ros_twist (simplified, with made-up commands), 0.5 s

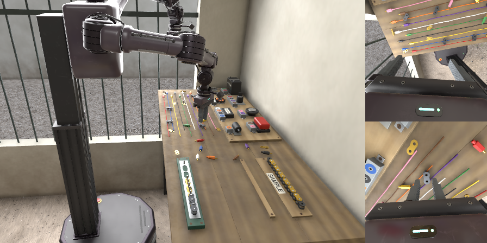R 497 -46 47, 0 0 -100, -73 -68 0, 28. L 418 293 289, 0 0 -100, -36 -93 0, 110. Base. Camera 158 -1169 596, 19 88 -44, 98 -20 2

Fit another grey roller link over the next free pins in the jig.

right_twist: {linear: {x: -0.002, y: -0.002, z: -0.058}, angular: {x: 0.00, y: -0.01, z: -0.02}}
right_gripper: {position: 0.028}
left_twist: {linear: {x: 0.000, y: 0.000, z: 0.000}, angular: {x: 0.00, y: 0.00, z: 0.00}}
left_gripper: {position: 0.110}
cmd_vel: {linear: {x: 0.000, y: 0.000}, angular: {z: 0.000}}
